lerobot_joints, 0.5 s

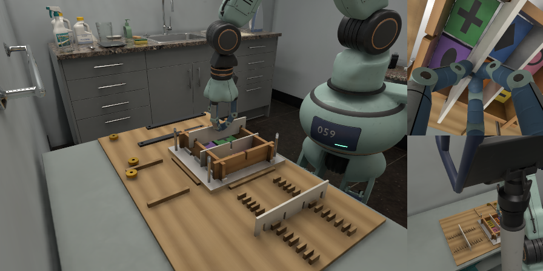R joints 31 29 117 1 29 -107, 350 -238 107, -3 -4 -100, 26 96 -5, 1, tips 0 -11 147, 6 4 146, -6 4 146. Torso joints 291. Base. Camera 900 217 446, -64 -61 -46, -69 73 -1
{"j1.pos": 31.2, "j2.pos": 29.0, "j3.pos": 116.9, "j4.pos": 0.9, "j5.pos": 28.6, "j6.pos": -106.7, "grip.pos": 1, "thumb_x.pos": 0.0, "thumb_y.pos": -11.5, "thumb_z.pos": 146.6, "index_x.pos": 5.7, "index_y.pos": 4.2, "index_z.pos": 145.7, "middle_x.pos": -6.0, "middle_y.pos": 4.2, "middle_z.pos": 145.9, "t1.pos": 291.3, "forward.pos": 0.0, "left.pos": 0.0, "turn_left.pos": 0.0}

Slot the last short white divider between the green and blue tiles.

{"j1.pos": 31.0, "j2.pos": 29.7, "j3.pos": 116.9, "j4.pos": 0.9, "j5.pos": 27.8, "j6.pos": -106.6, "grip.pos": 0, "thumb_x.pos": 0.0, "thumb_y.pos": 0.1, "thumb_z.pos": 140.7, "index_x.pos": -6.2, "index_y.pos": -3.7, "index_z.pos": 137.8, "middle_x.pos": 5.4, "middle_y.pos": -4.2, "middle_z.pos": 137.7, "t1.pos": 291.3, "forward.pos": -0.1, "left.pos": -0.1, "turn_left.pos": 0.0}
